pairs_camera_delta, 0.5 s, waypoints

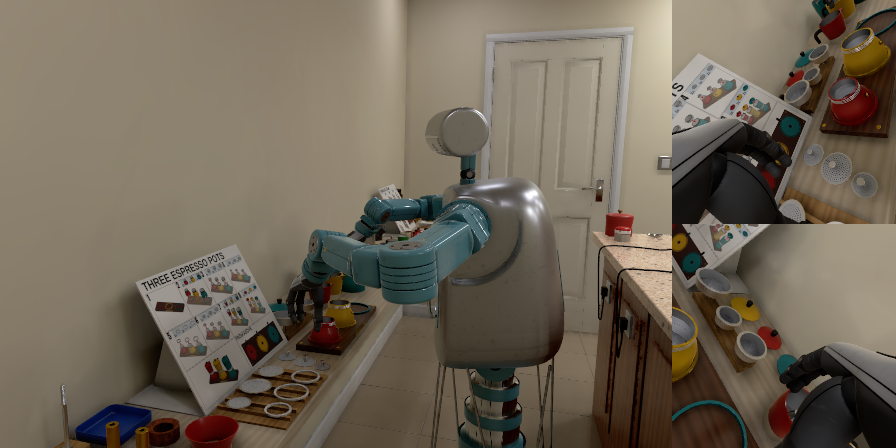R 28 155 1722, 0 99 15, -100 1 -4, 87, tips 15 -4 124, 24 98 126, 6 98 125. L -67 225 1260, 0 99 16, 61 12 -79, 62, tips 15 -9 124, 24 -85 125, 6 -85 125. Base. Camera 551, 0 -99 -16

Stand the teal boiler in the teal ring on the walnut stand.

R: position x=+22 y=-18 z=+200 rotation rx=-0.1 ry=+0.5 rz=+0.0 grip=+1 thumb thumb_x=+0 thumb_y=-1 thumb_z=+0 index index_x=+0 index_y=+0 index_z=+0 middle middle_x=+0 middle_y=+0 middle_z=+0 | L: position x=+0 y=+0 z=+0 rotation rx=-0.1 ry=+0.0 rz=+0.0 grip=+1 thumb thumb_x=+0 thumb_y=+0 thumb_z=+0 index index_x=+0 index_y=-1 index_z=+0 middle middle_x=+0 middle_y=+0 middle_z=+0 | base forward=+0 left=+0 turn_left=+0.0
